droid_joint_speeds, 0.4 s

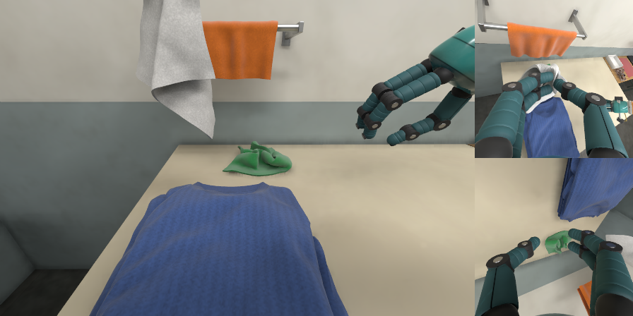R joints 62 80 -53 115 89 -56 -46, 482 -224 983, 36 39 -85, -16 92 36, 44, tips 0 -31 145, 12 30 146, -12 30 146. L joints 98 69 -58 105 -96 59 -36, 566 110 1245, 67 -45 -59, -33 -89 31, 0, tips 0 8 143, 12 -9 145, -12 -9 145. Torso joints 486. Base. Head 0 26. Camera 200 0 1074, 90 0 -44, 0 -100 0

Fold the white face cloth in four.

[0.00, 0.01, 0.00, 0.00, 0.00, 0.00, 0.00, 0.65, 0.000, 0.000, 0.000, 0.000, 0.000, 0.000, 0.000, 0.000, 0.000, 0.00, 0.00, 0.00, 0.00, 0.00, 0.00, 0.01, 1.00, 0.000, 0.000, 0.000, 0.000, 0.000, 0.000, 0.000, 0.000, 0.000, 0.000, -0.014, -0.054, 0.000, 0.00, 0.00]
